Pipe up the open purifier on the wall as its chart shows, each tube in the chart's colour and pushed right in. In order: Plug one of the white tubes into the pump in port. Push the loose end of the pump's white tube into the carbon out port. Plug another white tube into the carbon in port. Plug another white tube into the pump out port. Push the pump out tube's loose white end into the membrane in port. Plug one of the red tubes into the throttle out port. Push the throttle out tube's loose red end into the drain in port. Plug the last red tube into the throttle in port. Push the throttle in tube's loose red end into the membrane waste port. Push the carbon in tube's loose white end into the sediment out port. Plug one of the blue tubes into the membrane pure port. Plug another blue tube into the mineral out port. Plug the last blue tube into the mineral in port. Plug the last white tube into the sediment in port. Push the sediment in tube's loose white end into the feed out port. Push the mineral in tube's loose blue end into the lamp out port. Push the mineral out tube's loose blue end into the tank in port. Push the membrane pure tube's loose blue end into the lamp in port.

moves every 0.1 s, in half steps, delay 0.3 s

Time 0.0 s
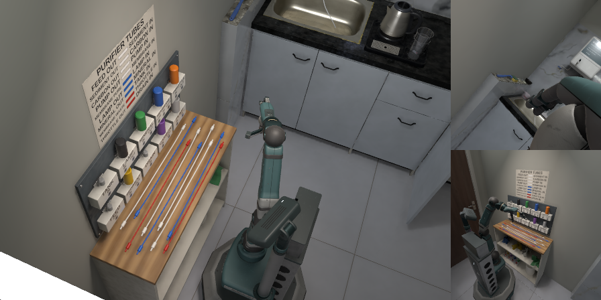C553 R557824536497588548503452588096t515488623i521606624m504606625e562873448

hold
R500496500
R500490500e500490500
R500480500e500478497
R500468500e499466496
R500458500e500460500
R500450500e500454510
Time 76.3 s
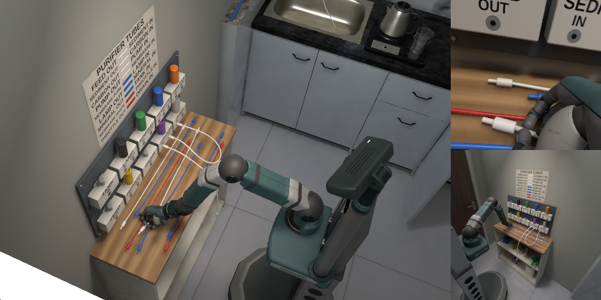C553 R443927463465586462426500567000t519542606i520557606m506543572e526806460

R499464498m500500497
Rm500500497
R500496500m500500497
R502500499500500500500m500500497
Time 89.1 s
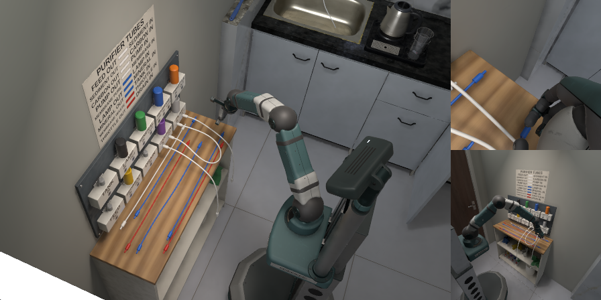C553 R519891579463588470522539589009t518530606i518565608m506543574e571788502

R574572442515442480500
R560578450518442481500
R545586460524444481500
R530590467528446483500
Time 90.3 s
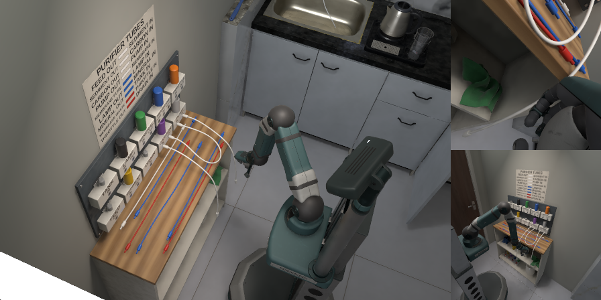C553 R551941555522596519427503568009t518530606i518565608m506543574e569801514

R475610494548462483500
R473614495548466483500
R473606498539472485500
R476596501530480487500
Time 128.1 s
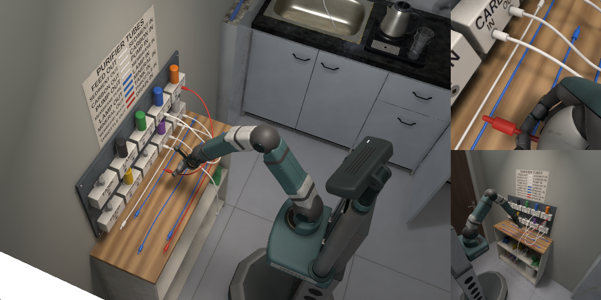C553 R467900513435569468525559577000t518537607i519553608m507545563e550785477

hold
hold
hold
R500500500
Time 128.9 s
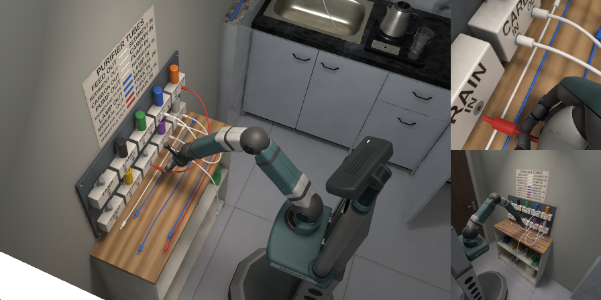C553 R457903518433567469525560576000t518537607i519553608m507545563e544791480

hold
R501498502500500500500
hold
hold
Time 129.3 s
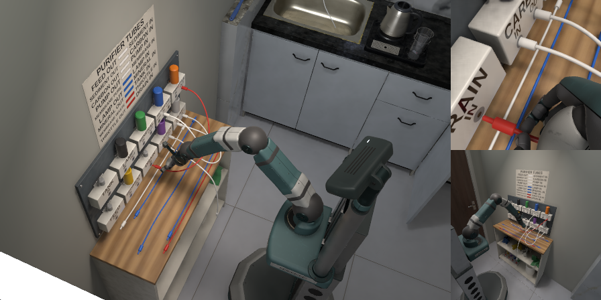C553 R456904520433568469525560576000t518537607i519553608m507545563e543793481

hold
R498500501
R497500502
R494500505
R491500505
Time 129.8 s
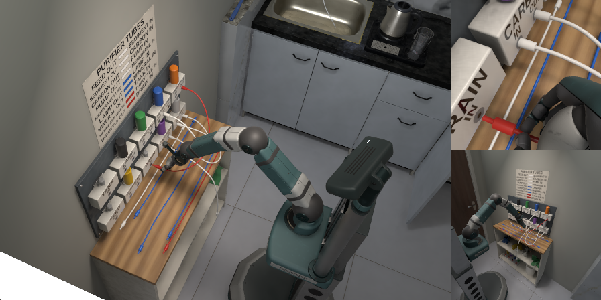C553 R456904520433568469525560576000t518537607i519553608m507545563e543793481

R490500503
R492498499
R493496498
R492496499
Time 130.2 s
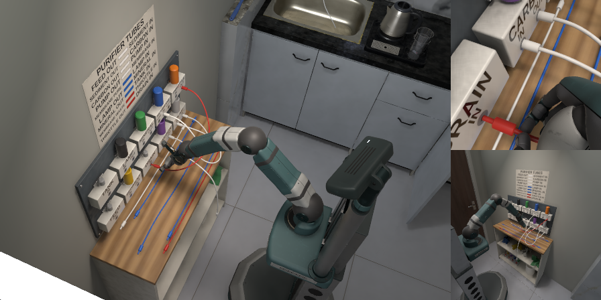C553 R455904521433568469525560576000t518537607i519553608m507545563e543794481

R490498503
hold
hold
hold
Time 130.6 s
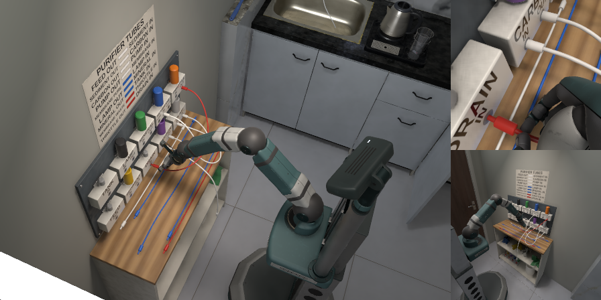C553 R453903521433568469525560576000t518537607i519553608m507545563e542794481

R494500502t502516491i503485490
R490500503t502516490
R488500504
R485500504500500500500
R485500504
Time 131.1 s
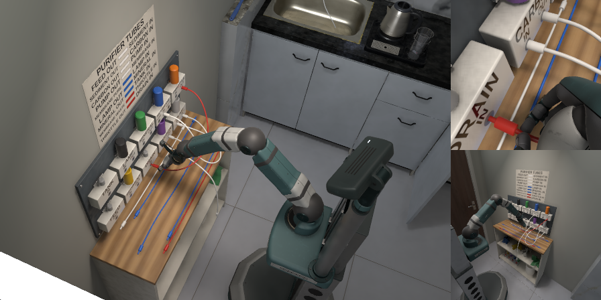C553 R453903521433568469525560576000t518537606i519553608m507545563e542795481

R484500505
R481500508
R478498507i503485490
R476498509
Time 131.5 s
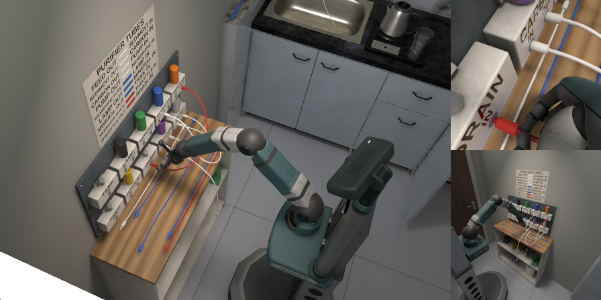C553 R452904522433567469525560576000t518537606i519553608m507545563e541796482

R475500507500500500500
R479498506
hold
hold
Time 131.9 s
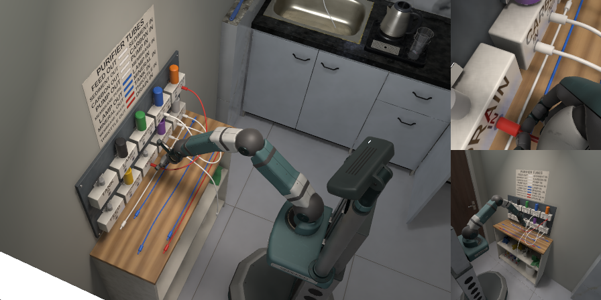C553 R450904522433568469525560576000t518537606i519552608m507545563e540797482

R487498506
R495498504t501510494i502491494m500500502
R501496504500500500500t500501498i500502498m500499505
R508490507500502500500t500496500i499509500m500499510
R515480509t500495501i499510501m500499506
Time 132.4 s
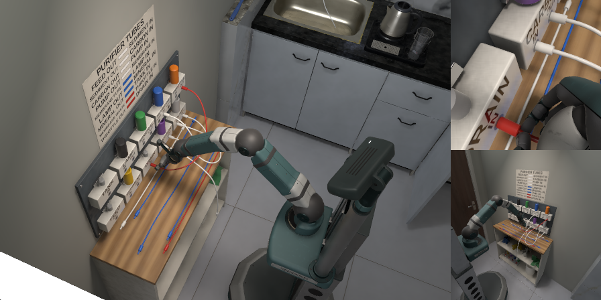C553 R450903522433567469525560576000t518537606i519553608m507545563e540797482

R525468506i499507501
R544450481502496499500t500498501i500502501m500500502
R557432453503490498500i500499500m499500504
R564426429506482498500t500501500
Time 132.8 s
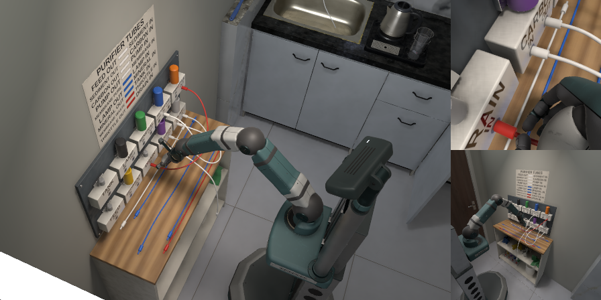C553 R452901523432567470526560576002t518535606i518559607m507543571e542794482

R559432416509476498500
R543450403513466500500
R527468395517456502500
R512484396520452502500
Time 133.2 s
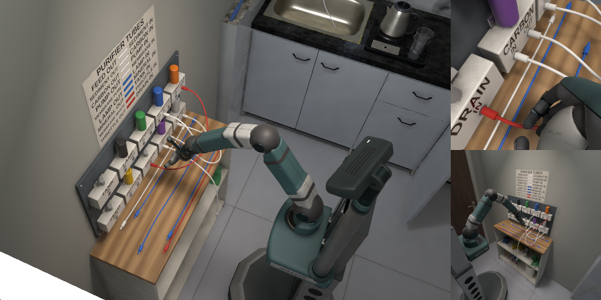C553 R463888515435568467521558579005t518533607i518561608m506543574e554781475

R502494402521452504500
R499500404522452506500
R496502404523452507500
R497502406523452507500
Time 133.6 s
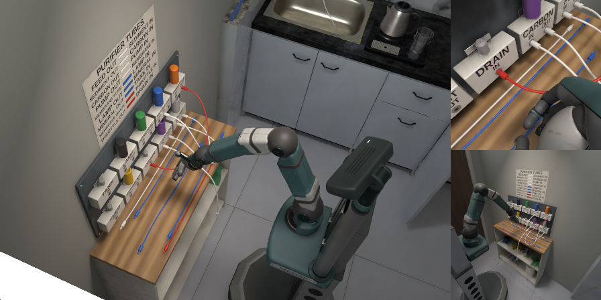C553 R471881494445572458496547588004t518533606i518561608m506543574e565773464

R497506406523452507500
R495514407523454510500
R495524407523456510500
R496542411523456510500
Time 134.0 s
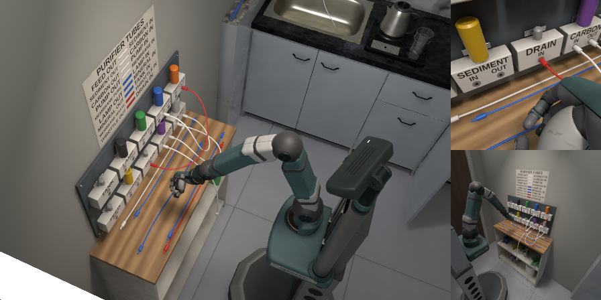C553 R471881475457578454462531587004t518533606i518561608m506543574e567771458

R495560420521460511500
R493582439515470509500
R492596461511482507500
R493604475507488505500
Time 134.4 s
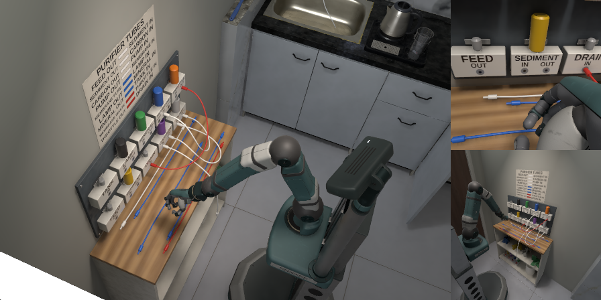C553 R471887457467583455433512573004t518534606i518561608m506543574e564772454

R494598482505492506500
R497562490502496503500
R500522497501498502500
hold
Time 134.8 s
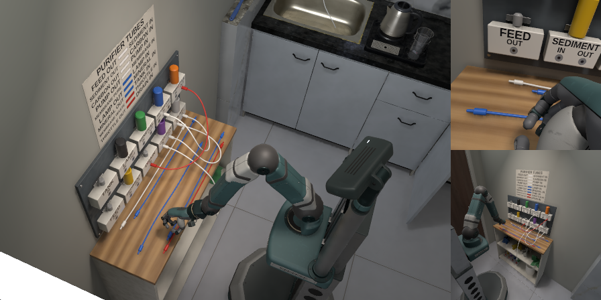C553 R470906447470586458421502561004t518534606i518561608m506543574e547782452

hold
hold
hold
R497524492500498500500
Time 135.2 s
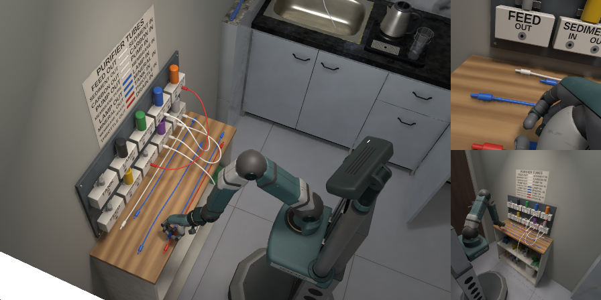C553 R470914446469586459419500559004t518534606i518561608m506543574e540788452

R490546485
R492552486499498498500
R497540492500498500500
R500530497
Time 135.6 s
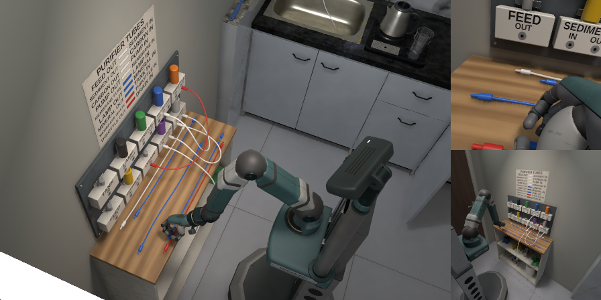C553 R469916445469586459419500559004t518534606i518561608m506543574e538790452

R499522498
R500514500
R504516499t500504500i501495500
R503516498
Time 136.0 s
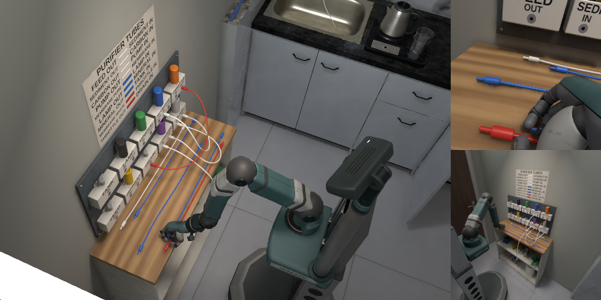C553 R468925443470586458418500558004t518534606i518561608m506543574e532797451

Ri500495500
Ri500495500
Rt500501500i500495500
Rt500502500i501495500
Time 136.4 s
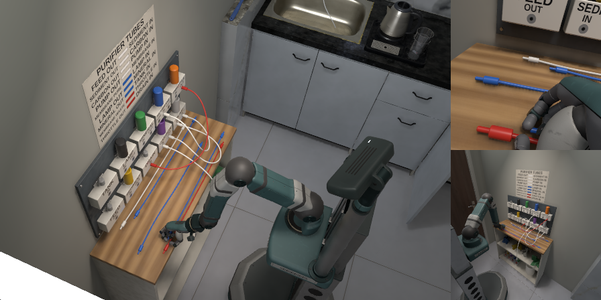C553 R468926444469586459418498557000t518536607i519558608m506543572e531798451

Rt500502500i501495499
Rt500504500i501495499
Rt499505500i500494498
Rt500503498i500496497m501501502
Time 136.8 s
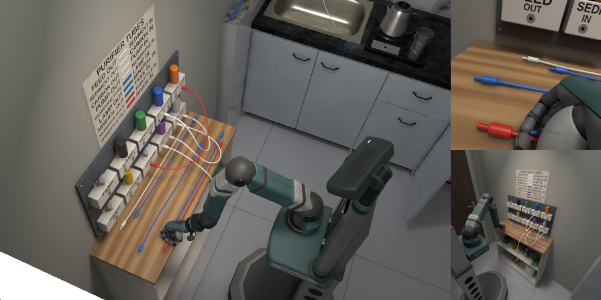C553 R468926444469586459418498557000t518538607i519554609m506543572e531798452

Rt500509494i501491493m501501500
Rt501513491i503486490m501500498
R505512491t501515491i502485490m500500497
R504496489i499487490m500500497
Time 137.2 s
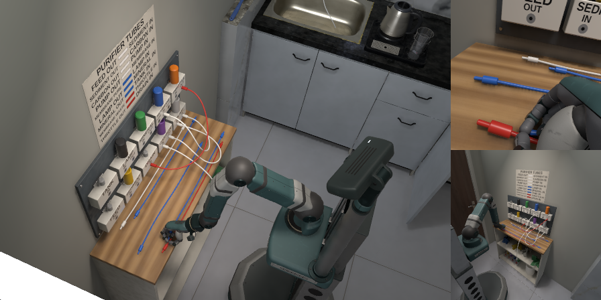C553 R468926444469586459418498557000t518538608i519553610m506543572e531798451

R501476489498500497500i501486490m500500497
R498460491t501513492i502487491m500500497
R499456493t501509494i502490493m500500497
R499472496498500501500t500507495i501492494m500500497
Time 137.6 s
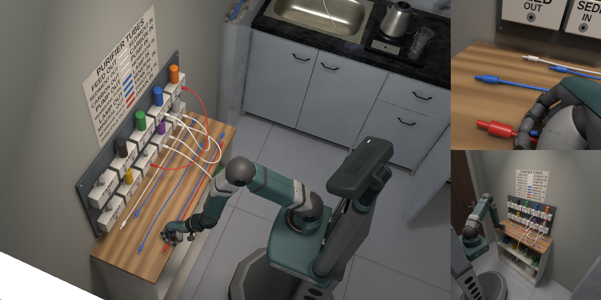C553 R468926444470586459418499558000t518538608i519553609m506543568e532797451

Rm500501498
Rt501508496
Ri502492495m500501499
R501504502
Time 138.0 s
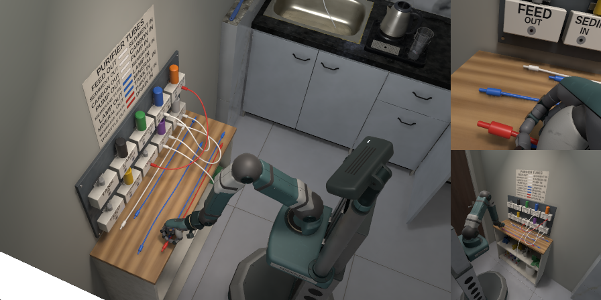C553 R468918443471586458418500557000t517538607i519553609m506544564e537791451

R501518502
R502530503
R502532503t499505497i498496496m500500503
R502526503500500500500t499499498i498503498m500499506
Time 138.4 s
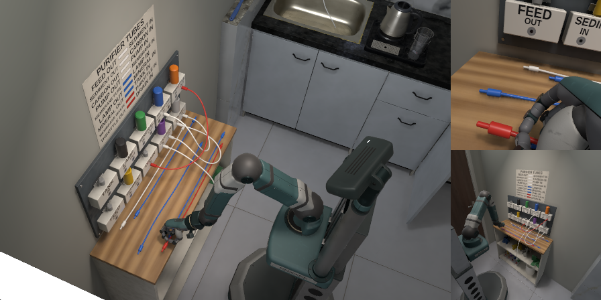C553 R468918443471586458418500557000t518538607i521552609m506545563e537791450

R502514503t499496499i497507499m500499510
R500500503t500495499i499508499m500499508
R501484504i499506500
R503468508500502500500t500498500m500500502
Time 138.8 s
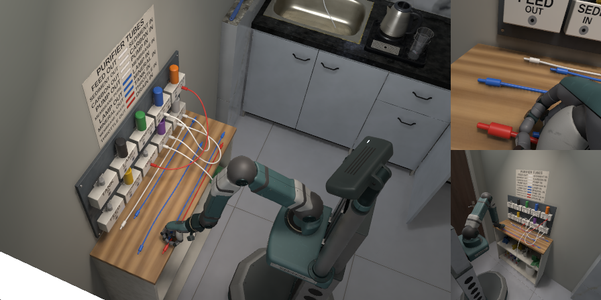C553 R468924443471586458418500558000t518538607i519553609m506544565e533796451

R506454513m500500502
R507450515500502500500
R505466509500502500500
hold
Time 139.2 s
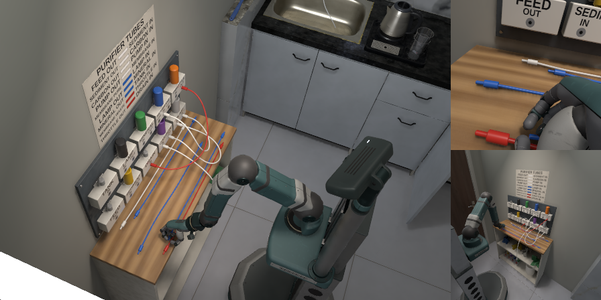C553 R469921444470586458419500558004t518534606i518561608m507543573e535794451

hold
hold
R496524488500498500500
R493548478500496500500
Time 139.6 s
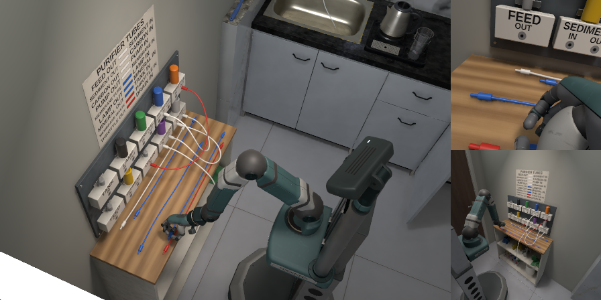C553 R470914446470586459419500559004t518533606i518561608m507543575e540788452

R492554481500496500500
R497542490
R500528497
R500518500
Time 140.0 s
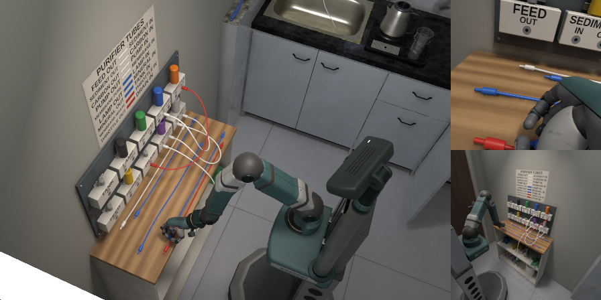C553 R469920444471586458418500558004t518533606i518561608m507543575e536792451

R500514500
R500512500
hold
Rt500505500i500495500
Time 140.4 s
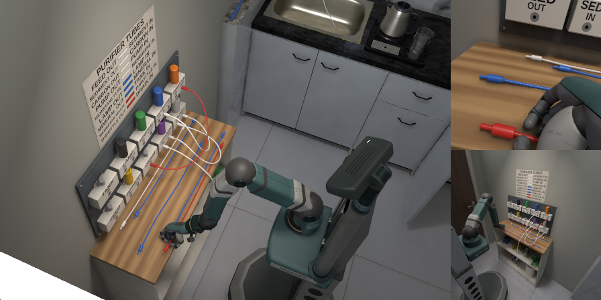C553 R468926442471586458418500557004t518533606i518561608m507543574e531798450

hold
Ri501495500
Ri501495500
Ri501495500
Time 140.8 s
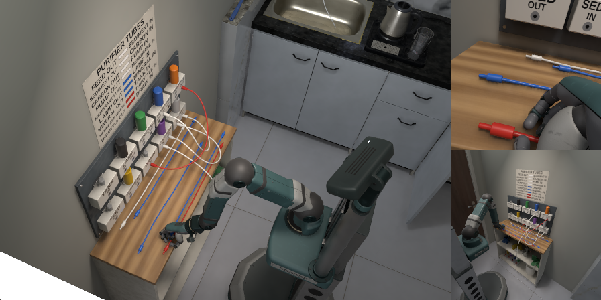C553 R468927443470586459418499557002t518534606i518560608m507543573e531798451

Ri501495500
Rt500503500i501494499
Rt500505499i500498499
Rt500505497i501494496m500501501
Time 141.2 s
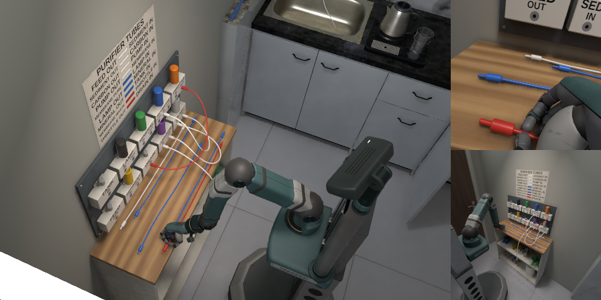C553 R468927443471586459418499557000t518537607i519555609m507543573e531798451

Rt500510494i501490493m500501498
Rt501514491i503486490m500500497
Rm500500497
R503496495i499487492m500500497
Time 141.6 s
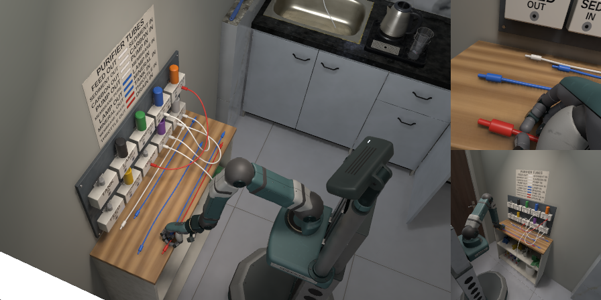C553 R468927443471586459418499557000t518537607i519554609m507543573e531798451

R503478495m500500497
R501462494498500501500i503487492m500500497
R501454494t501510494i502490494m500500497
R499464496t500506496i501493496m500500497
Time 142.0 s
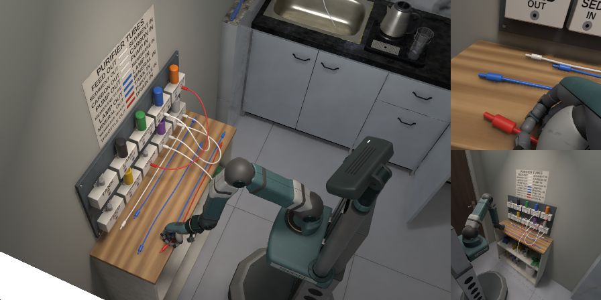C553 R468927443471586458418500557000t518538606i519553608m507544569e531798451

R499482498m500500497
Rm500501498
hold
Rm500501499
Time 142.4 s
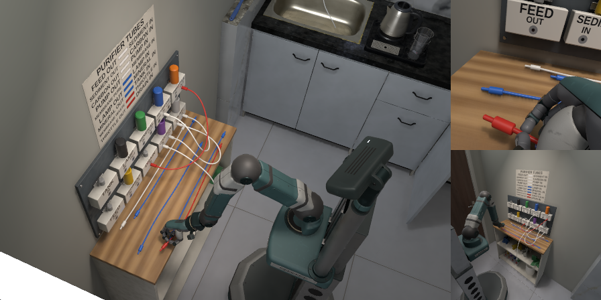C553 R468919442470586458418500557000t518537607i519553608m507544565e536792450

R499470498500500503500t500509495i501492495
R498418497498500507500i501491495
R499378496497502510500
R502366496497502512500
